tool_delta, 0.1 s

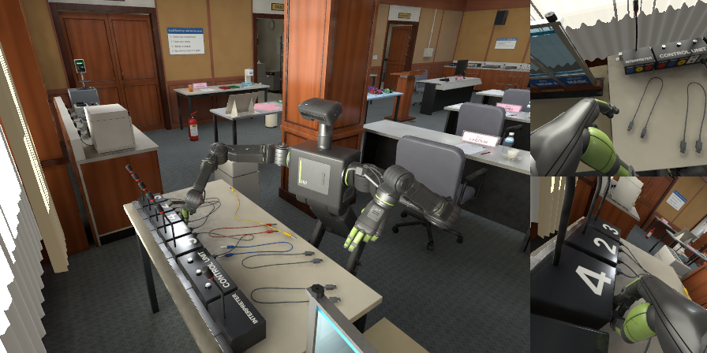R -388 797 1272, -15 99 6, -37 -11 92, 7, tips 12 35 124, 25 58 126, 5 57 126, -10 43 56, -22 42 51. L 293 562 823, -6 88 48, 60 -35 72, 96, tips 15 12 123, 23 -106 124, 6 -106 125, -10 -40 66, -21 -39 60. Base. Camera 1642, 0 40 91, 100 0 0

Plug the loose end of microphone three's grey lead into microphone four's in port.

R509492499502503499493t507533484i495481492m500480489r500500500l501499500 L500498500500500500500t500500500i499500500m500500500r500500500l500500500 B500500500
